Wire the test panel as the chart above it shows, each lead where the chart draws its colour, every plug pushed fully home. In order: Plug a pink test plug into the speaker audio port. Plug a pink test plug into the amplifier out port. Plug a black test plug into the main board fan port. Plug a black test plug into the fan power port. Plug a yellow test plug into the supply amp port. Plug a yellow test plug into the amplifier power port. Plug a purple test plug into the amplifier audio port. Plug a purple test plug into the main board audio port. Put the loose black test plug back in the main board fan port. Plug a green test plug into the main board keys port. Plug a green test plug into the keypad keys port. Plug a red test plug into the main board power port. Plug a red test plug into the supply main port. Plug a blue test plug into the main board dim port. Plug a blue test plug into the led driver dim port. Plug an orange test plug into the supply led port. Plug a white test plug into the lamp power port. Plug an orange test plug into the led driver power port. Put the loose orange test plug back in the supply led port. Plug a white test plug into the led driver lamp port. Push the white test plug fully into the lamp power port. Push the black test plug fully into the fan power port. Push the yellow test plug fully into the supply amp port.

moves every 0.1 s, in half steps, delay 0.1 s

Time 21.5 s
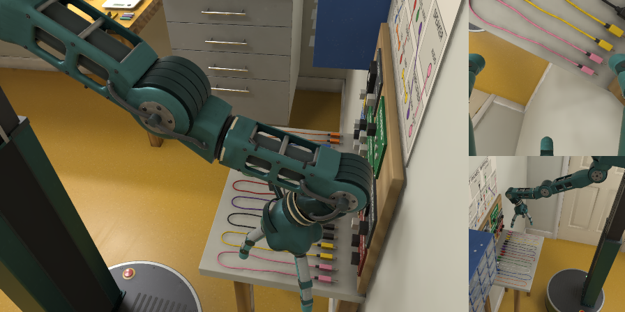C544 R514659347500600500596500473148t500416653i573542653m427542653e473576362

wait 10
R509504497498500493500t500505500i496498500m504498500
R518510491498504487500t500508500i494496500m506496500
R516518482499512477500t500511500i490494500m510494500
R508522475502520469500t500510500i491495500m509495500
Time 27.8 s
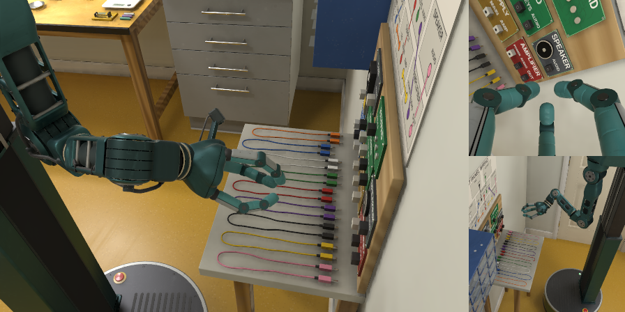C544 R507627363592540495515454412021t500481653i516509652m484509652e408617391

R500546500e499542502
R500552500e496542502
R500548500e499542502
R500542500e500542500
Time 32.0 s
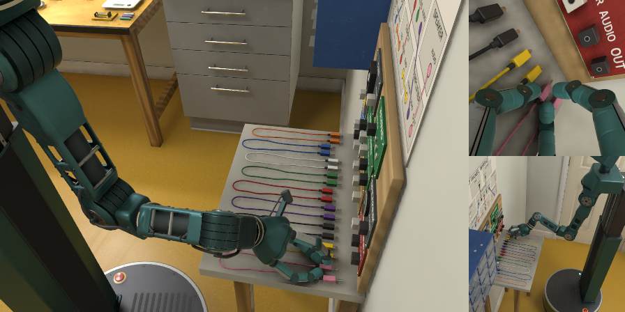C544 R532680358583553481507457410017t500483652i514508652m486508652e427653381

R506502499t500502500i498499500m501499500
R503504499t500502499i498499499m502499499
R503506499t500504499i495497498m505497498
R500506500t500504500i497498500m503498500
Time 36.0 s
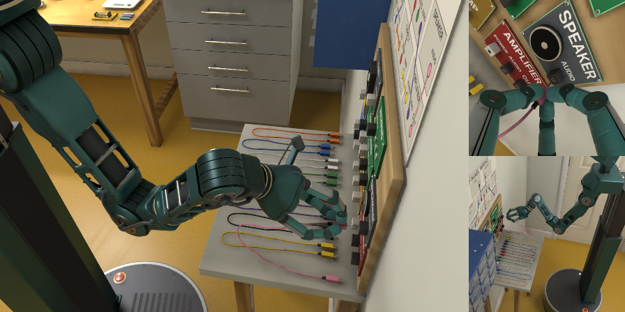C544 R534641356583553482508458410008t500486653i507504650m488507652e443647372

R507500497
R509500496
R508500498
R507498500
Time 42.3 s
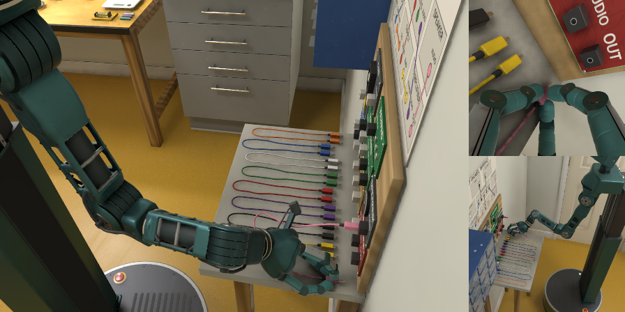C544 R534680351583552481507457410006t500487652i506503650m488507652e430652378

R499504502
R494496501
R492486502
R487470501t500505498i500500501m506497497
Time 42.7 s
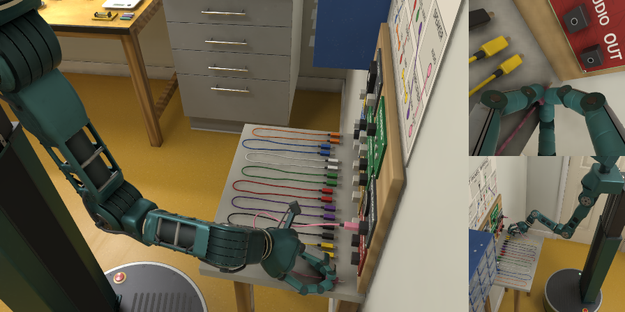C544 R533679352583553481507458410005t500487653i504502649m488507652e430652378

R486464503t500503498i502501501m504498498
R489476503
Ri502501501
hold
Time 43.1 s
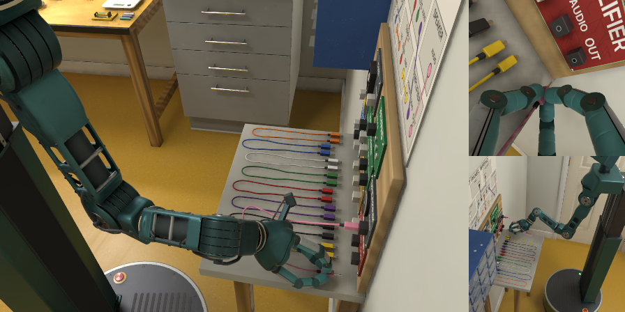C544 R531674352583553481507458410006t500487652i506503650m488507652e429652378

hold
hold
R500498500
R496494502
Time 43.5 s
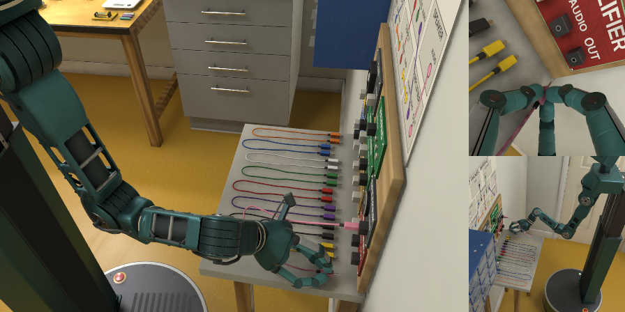C544 R531674352583553481507458410007t500487652i506504650m488507652e429652378

R489486503
R480476506504500500500
R471466508510500499500
R470464510522500495500
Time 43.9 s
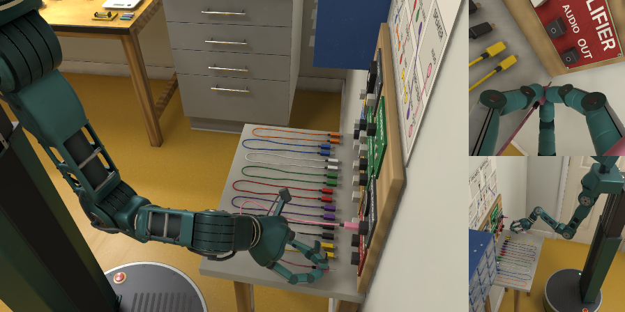C544 R526669354583553484507462408007t500487652i506504650m488507652e427653379

R479472511541500491500
R495484508553500486500
R511494505556498486500i499500500m505497498
R524498499547498489500t500505498i499499499m506497497
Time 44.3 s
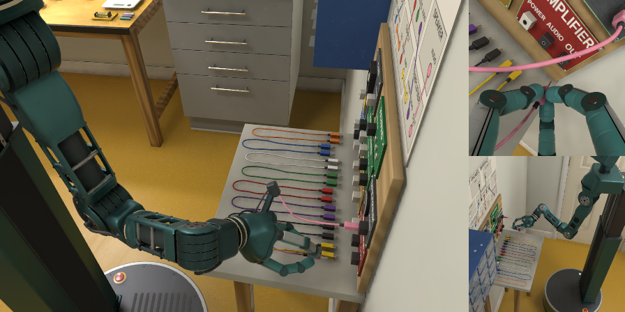C544 R525666356587549502505494400007t500487652i506504650m488507652e426653377

R536500495528500494500i498499499m507496497
R536500495511500497500m506497497
R528500496503500499500t500503499i501501501m504498498
R517500496
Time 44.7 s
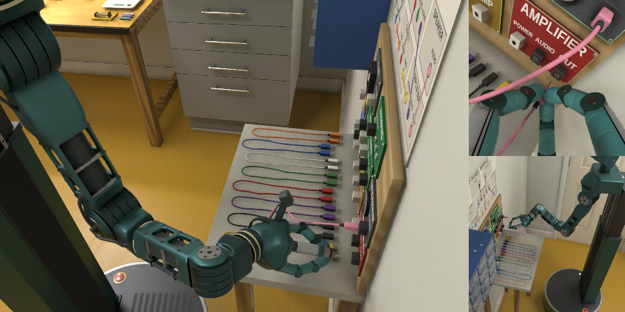C544 R533665355588546508505507400006t500487652i505503650m488507652e431651373

hold
hold
hold
hold
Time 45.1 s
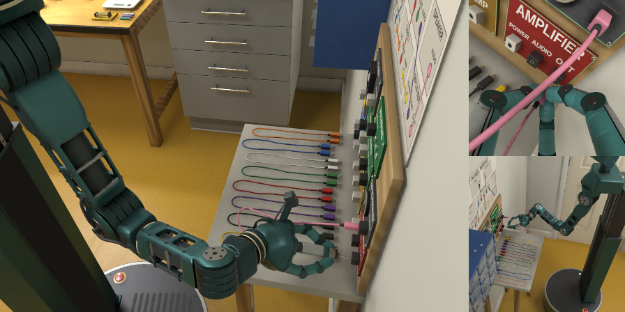C544 R533665355588546508505507400007t500486653i506504651m488507652e432651372

hold
hold
R506500499500502500500
R511500497
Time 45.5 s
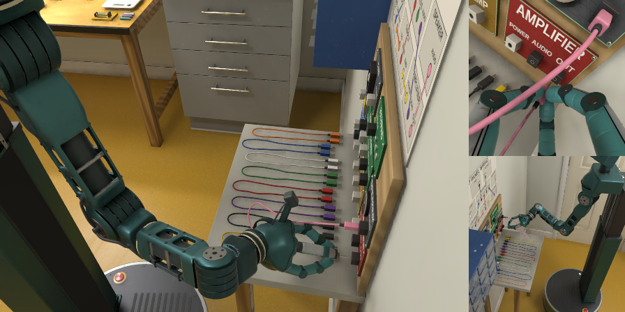C544 R534666354588546507505507400007t500486653i506504651m488507652e432651372

R514500497501502503500
R509500496
R508500498500500500500
R507500497
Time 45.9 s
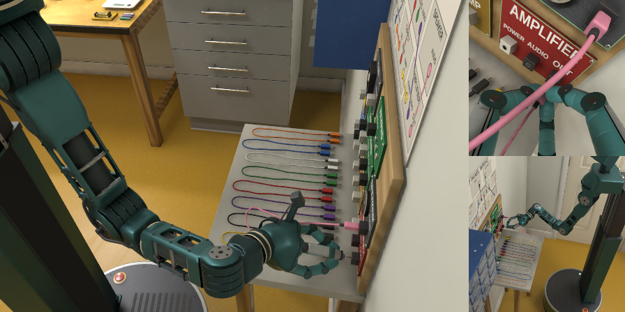C544 R536666354588547507504507400007t500486653i506504651m488507652e434650371

R506500499
hold
hold
R503500499t500505498i499499499m505497498
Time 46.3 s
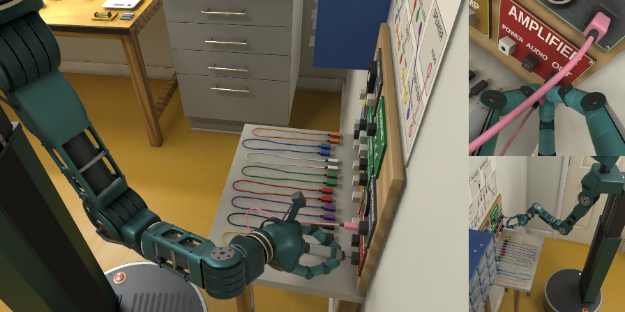C544 R536666354588547507504507400007t500486653i506504651m488507652e434650371

Ri498499499m506497497
Rt500506498m507496497
Rt500507497i496498498m509495496
R506500499t500512494i491495494m515492492
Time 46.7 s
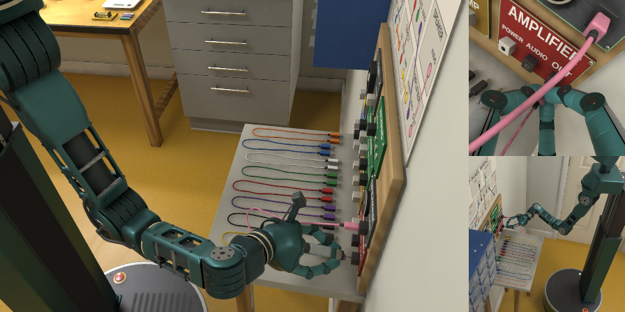C544 R536666354588547507504507400004t500487652i504502649m488507652e434650371

R511500497t500515492i489493492m518490489
R514500497
R514502497
R514502497
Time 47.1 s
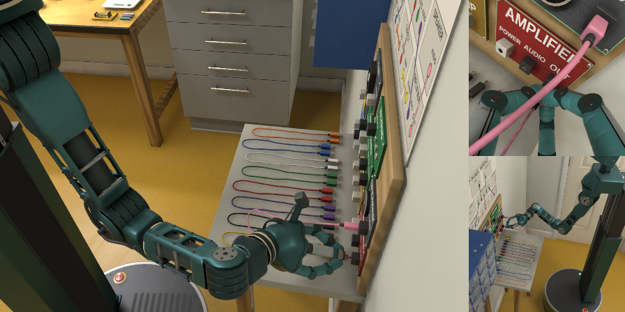C544 R538665353588547507504507400001t500488652i501501647m489507652e435649370

R517502496
R519502496
R521502497
hold
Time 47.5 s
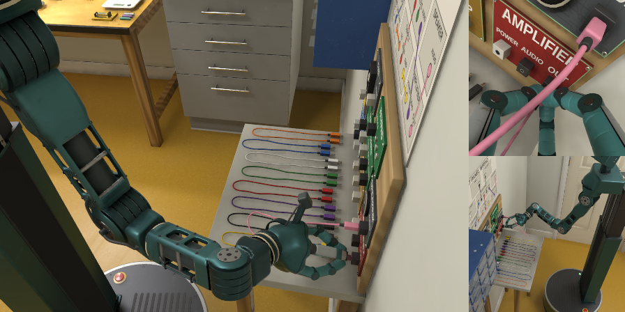C544 R539665353588547507505507400001t500488652i501500647m489507652e437649370

R514502497
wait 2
R511502497
R508502498t500514493i493496496
R503502499t500510495i498499499m513493493
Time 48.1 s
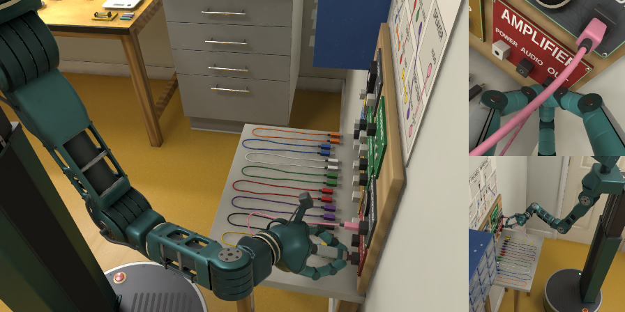C544 R539665353588547507504507400001t500488652i501500647m489507652e437649370

R497500501t500502498i506504503m505497498
R488494500t500494500i515509505m495503500
R474486500t500493500i517510505m494503500
R450478504497500501500t500493500i511507503m494503500
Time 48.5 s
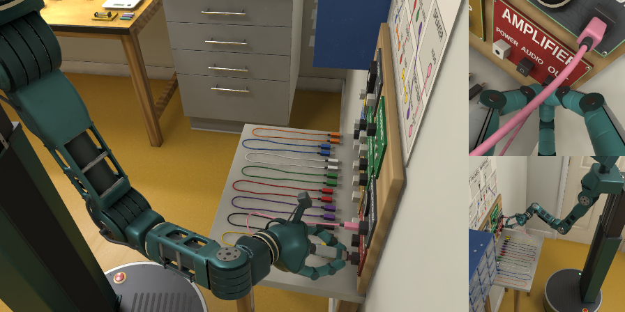C544 R538665353588547507504507400011t500484652i509505650m487508652e434650371

R429474507492500502500t500497500
R409476516487500501500m499500500
R396480522485500502500
R388482531482498505500t500501500
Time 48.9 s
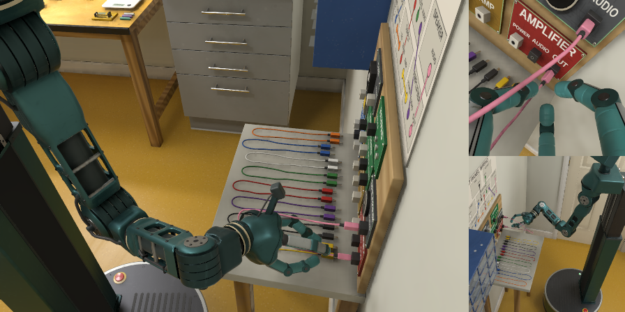C544 R518659356588548503504499400024t500480652i517510652m482510652e422653378

R387484540481498504500
R398486556481500504500
R418486574481500504500
R453492593480498506500
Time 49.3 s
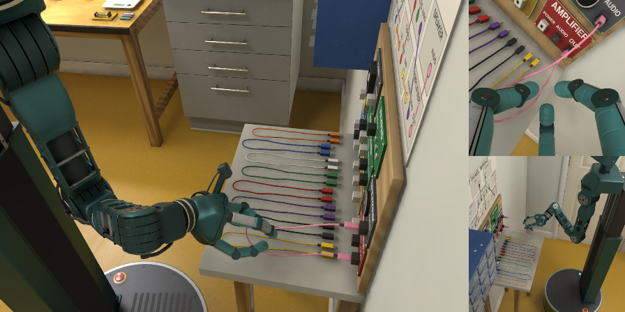C544 R499656365586551497504486401023t500481652i517510652m483510652e407655393

R487500603478498505500t500502500i498499500m502499500
R526510594479498503500i497499499m502499499
R555522577481498504500t500506497i492495496m508495496
R583536548481498504500t500500501i499500500m501500500
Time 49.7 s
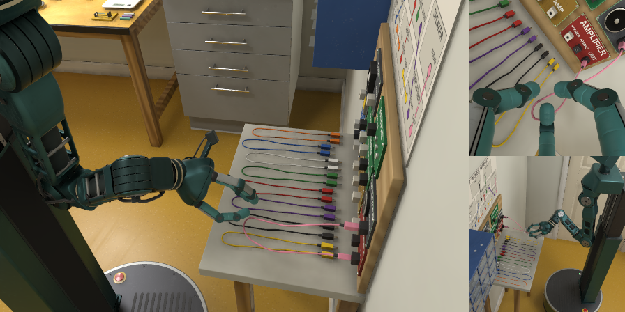C544 R500658386584553488506469405017t500483652i514508651m485508651e397654392

R597546519482498503500t500504499i495497498m506497498
R596552497486498503500t500498501i503502502m497502502
R583552488489500503500t500502499i497498499m502499499
R565546487t500498501i503502502m497502502
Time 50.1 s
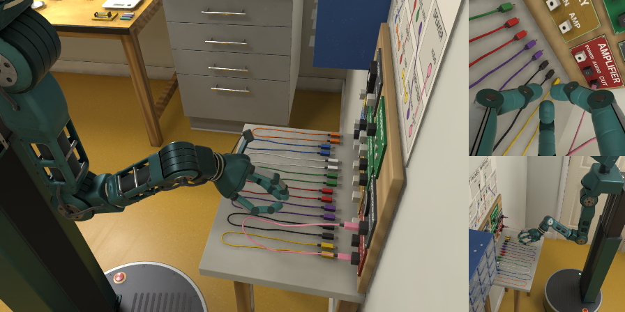C544 R519668387583553482507459409014t500484651i512507651m487507651e412655388

R548542488497500501500
R535532489
R523520493
R511510497
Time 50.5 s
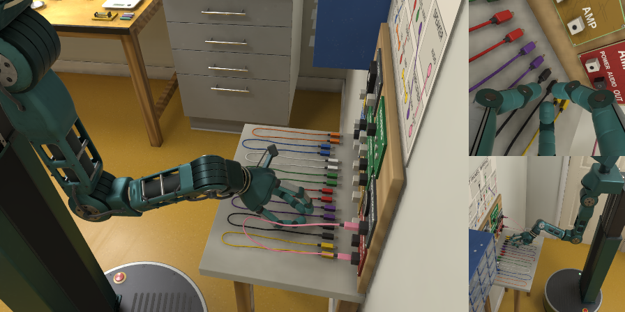C544 R527675386583553481507457410017t500483652i514508652m485508652e417655388

hold
hold
hold
R504506500
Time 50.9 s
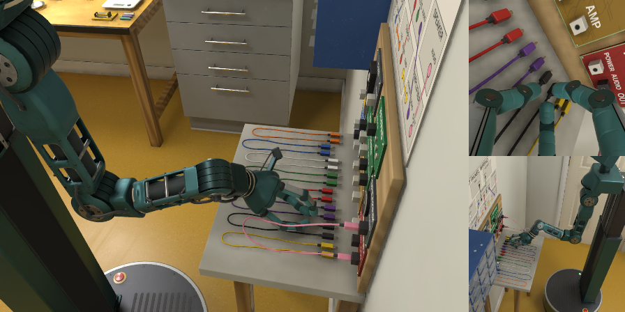C544 R527675386583553481507458410017t500483652i514508652m485508652e418655388

R510514499
R517518499500502500500
R520518498
R520516498
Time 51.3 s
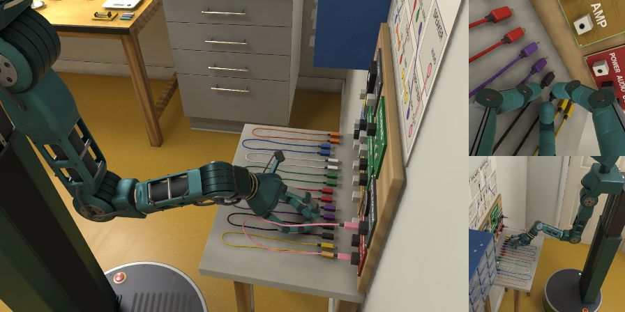C544 R530678385583553481506458410017t500483652i514508652m485508652e420654387

R519510496
R518504495
R518502495
R519502496
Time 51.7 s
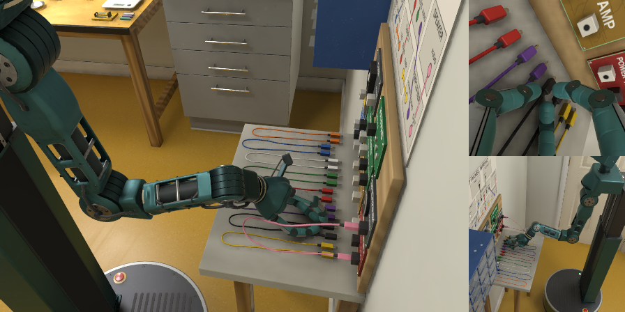C544 R534680385583553481506457410017t500483652i514508652m486508652e423654387

R519502496
R517502496
R512502496
R508502498
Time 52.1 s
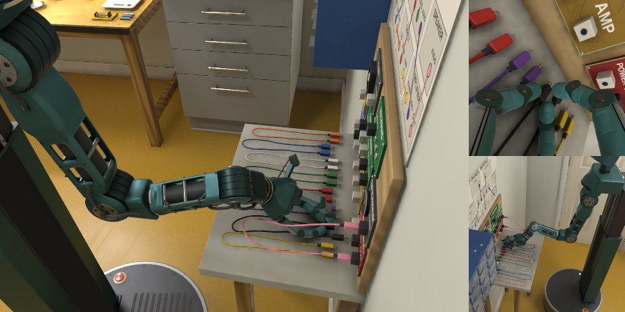C544 R537680384582553481506457410017t500483652i514508652m486508652e426653387

R506502499t500502500i498499500m501499501
R503504499t500502499i497498499m502499499
R503506499t500504498i494497497m505497497
R500508500t500501500i497498500m503498500
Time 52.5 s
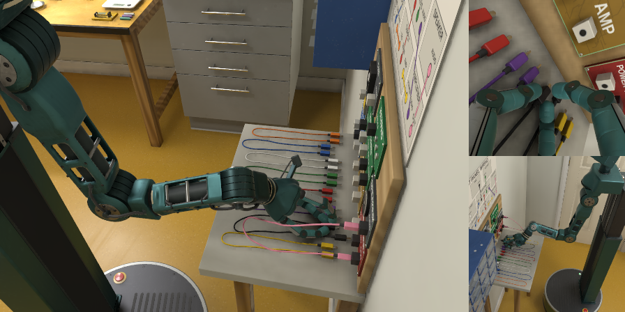C544 R538680383583553480506457410013t500485652i512507652m487507652e427653386

R499508502t500501500i499499500m502499500
Rt500504498i496498498m505497497
Rt500505498i495497497m506496497
hold
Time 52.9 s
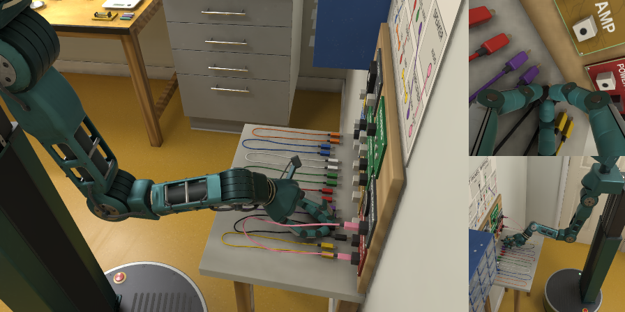C544 R538680383583553480506457410009t500486651i509505650m489507651e427653386

hold
hold
R496498502
R492488505
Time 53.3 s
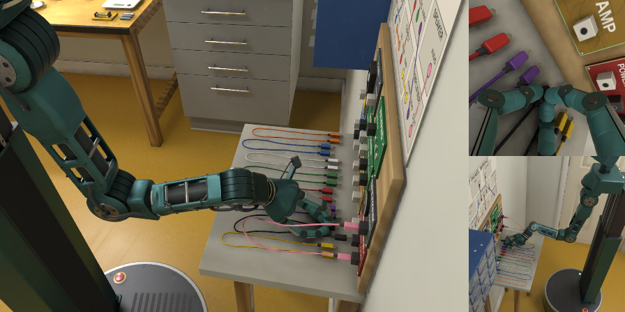C544 R538680383583553480506457410006t500486652i505503649m489506652e427653386

R488474504
R485464505
R489474503
hold
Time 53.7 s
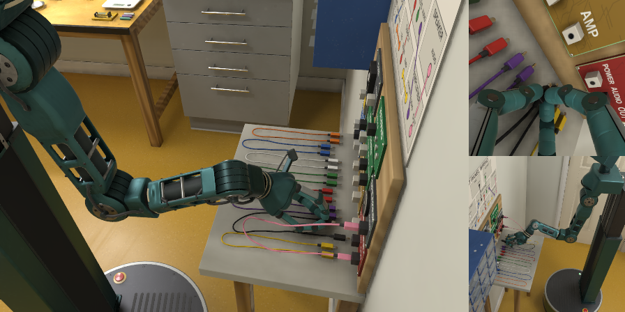C544 R535675384583553481506458410006t500486652i505503649m489506652e425654387

R500500500
hold
R498498499
R494490501
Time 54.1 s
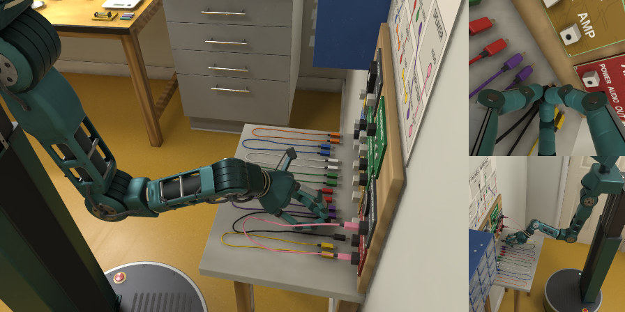C544 R535674384583553481506458410006t500486652i505503649m489506652e425654387

R488478504
R487458518
R489442533
R500430557
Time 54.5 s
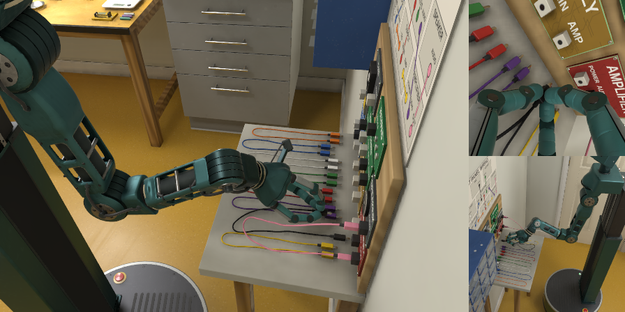C544 R532666388583553481506458410006t500486652i505503649m489506652e425654387

R511426576500498500500
R523424588
R528426591
R532434584502498501500
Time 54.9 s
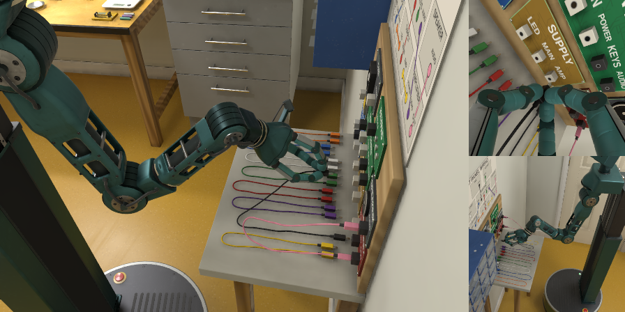C544 R536650405583553481507457410006t500486652i505503649m489506652e437651392

R535444569
R540462542
R543480518500498500500
R537492502
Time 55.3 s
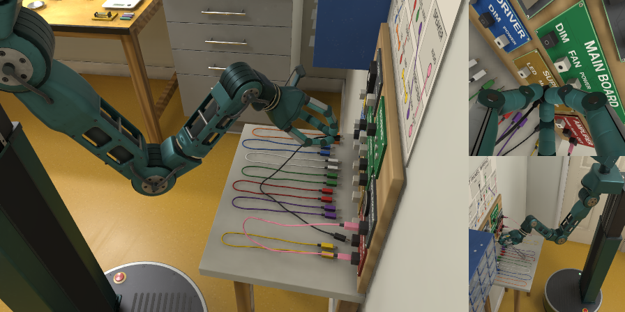C544 R544642416582554482508458410006t500486652i505503649m489506652e449645398

R524496496
R512500496
hold
hold
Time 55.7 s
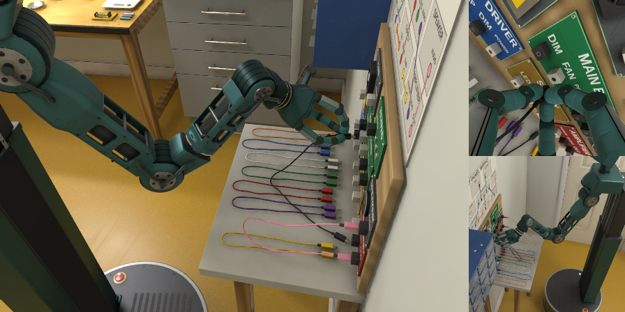C544 R548642415583553483508458410006t500486652i505503649m489506652e451644398

hold
hold
R506498499
R511498497
R511498497
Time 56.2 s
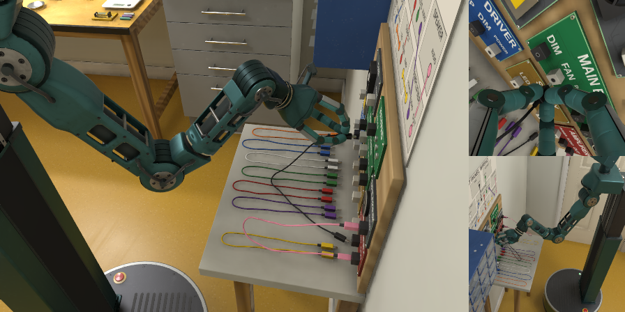C544 R549641415583553483508458410006t500486652i505503649m489506652e452644397

R508500498
R507500500
R506500499500502500500
R506500499
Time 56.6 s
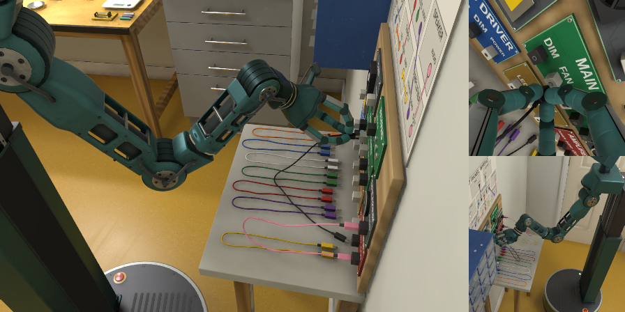C544 R550641414583554482508458410006t500486652i505503649m489506652e453643398

hold
hold
hold
R507500497t500508496i496498497m510494494
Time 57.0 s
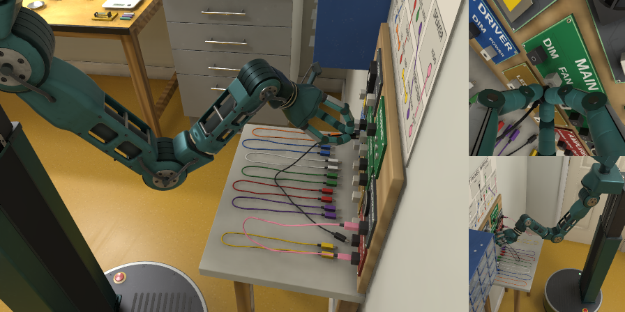C544 R551641415582554482508458410006t500486652i505503649m489506652e453643398

R512500496t500513494i490494494m516491490
R515500495
R517500496
R518502495i495497497
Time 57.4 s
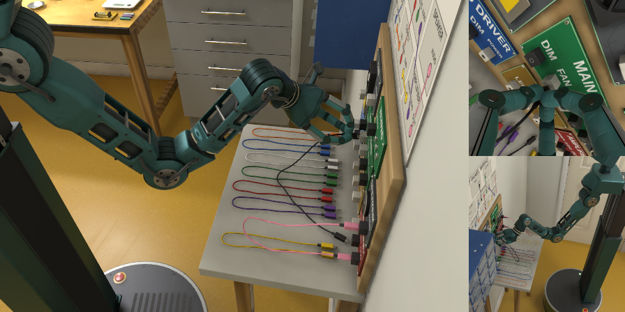C544 R552641414582554482508458410001t500487651i501500646m489506651e454642398

R520504494
hold
hold
hold
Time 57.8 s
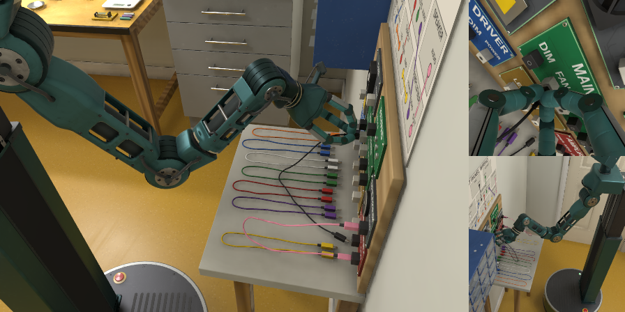C544 R553641414582554482508458410001t500487651i501500646m489506651e455642398

R509502496
R507502497t500509495i497498497m512493493
R504502498t500503499i499499499m504497498
R498500499t500499500i501500500m499500500
R490494501t500499500i501501500
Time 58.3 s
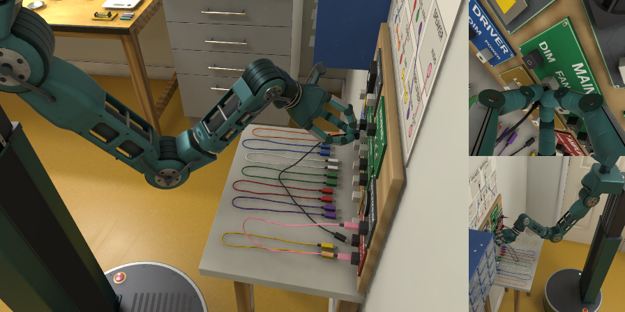C544 R552641414582554482508458410003t500486652i501500646m488507651e455642398

R479486503t500501499
R459474505501502503500t500500499m500500499
R442468502502506504500t500497500i504502501m497502500
R429474493503514507500i510506504
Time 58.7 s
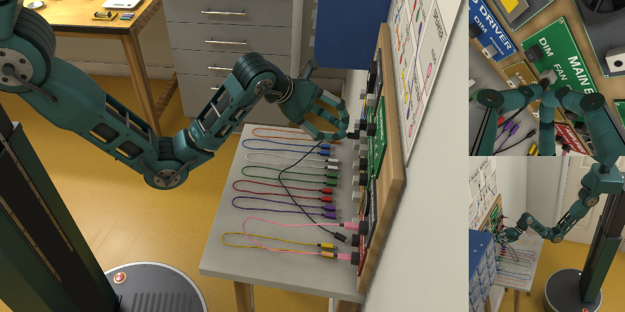C544 R545636415582555481507459409005t500484651i502501646m487507651e453643398

R422488477504522509500t500496501i512507505m496502501
R434518458504528512500i510506505
R455546441506530513500t500501501m500500501
R475572430504528512500t500503499i498499500m504498499
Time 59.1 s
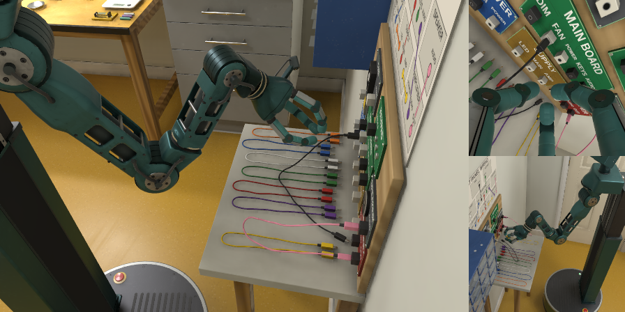C544 R530641404571563468491462408019t500482653i514508652m484509652e446647397

R489586427504526512500t500502500i500500501m501499500
R496594431505524510500t500504498i496498498m504498498
R499594438505520508500t500500501i502501501m499500501
R503590450501514506500
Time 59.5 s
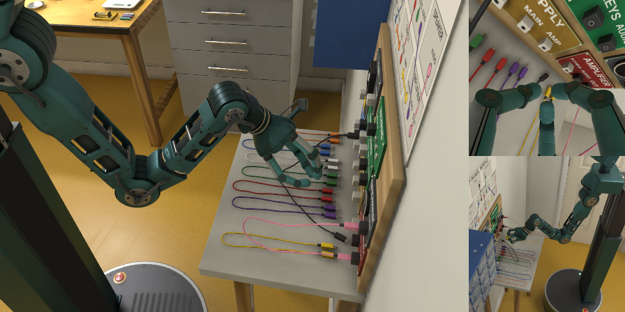C544 R529659391561568460480464409013t500485651i512507651m487507651e436651392

R511578460500510504500
R520560468501506503500
R528546475
R523530482
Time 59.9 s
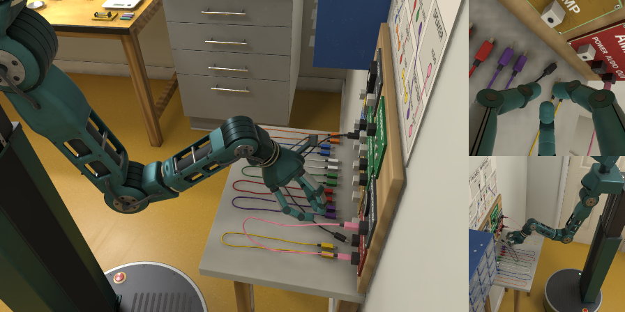C544 R533673384557570457476464410017t500483653i514508652m486508653e435651390

R516518489
R506508494
hold
hold
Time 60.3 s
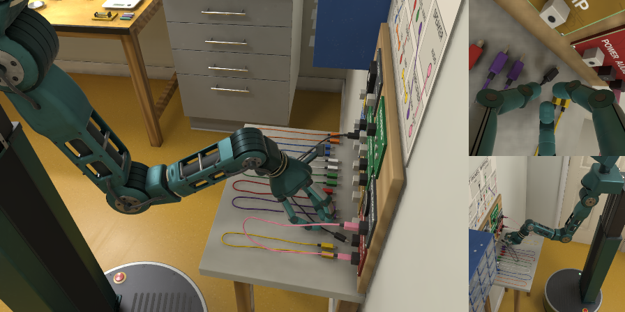C544 R535675382558570457476464410017t500483653i514508652m486508653e435651389

hold
R509496496500508500500
R519492493500514500500
R528492485500512500500
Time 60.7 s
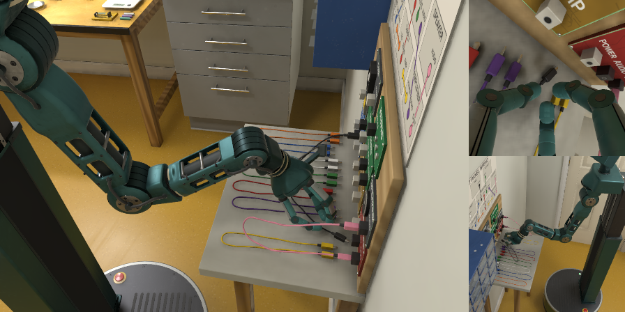C544 R538674381555569454471464411017t500483653i514508652m486508653e438650390

R534496476500510500500
R531504477
R522514483
R511522490
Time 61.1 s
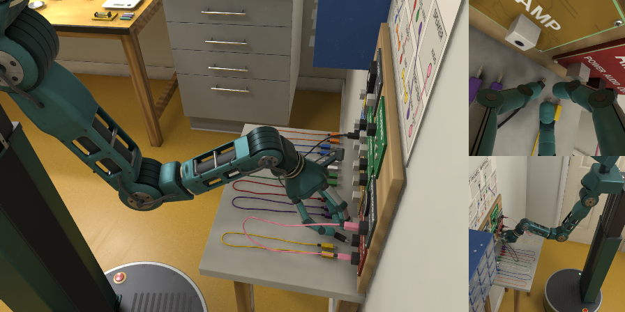C544 R543675377553570452468464412017t500483653i514508652m486508653e443648389

R504524498
R503522499
R503516499t500503500i498499501m503499500
R501510498t500503499i497498499m504498499
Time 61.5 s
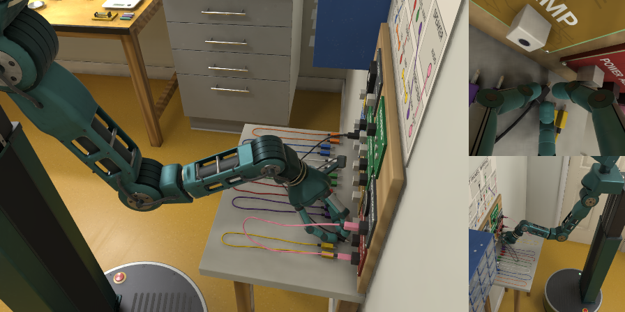C544 R544680377553569452468464412016t500484653i514508653m486508653e443649389

R498508499t500505498i494497497m506496497
R497508501t500504498
R497508501t500504498i496498498m506497497
R497508501t500504498i497498499
